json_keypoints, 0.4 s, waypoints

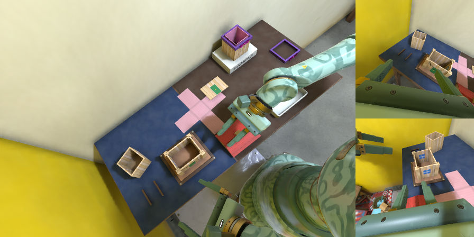R 370 121 105, 9 81 -57, 99 -11 -1, 35. L 302 323 138, 79 28 -55, 33 -95 -1, 110. Base. Camera 284 262 712, 37 -12 -92, -67 -72 -17
{"right": {"points": [359.6, 22.8, 174.2, 342.9, 123.7, 105.5, 397.8, 117.4, 105.2]}, "left": {"points": [207.4, 289.6, 204.3, 323.3, 261.4, 138.0, 280.8, 384.2, 138.9]}, "base": [0.0, 0.0, 0.000]}

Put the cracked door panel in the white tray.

{"right": {"points": [380.7, 111.7, 183.7, 367.3, 212.1, 114.7, 417.2, 206.1, 114.5]}, "left": {"points": [207.5, 289.9, 204.1, 323.5, 261.6, 138.0, 281.0, 384.5, 138.6]}, "base": [-0.1, 0.1, 0.000]}
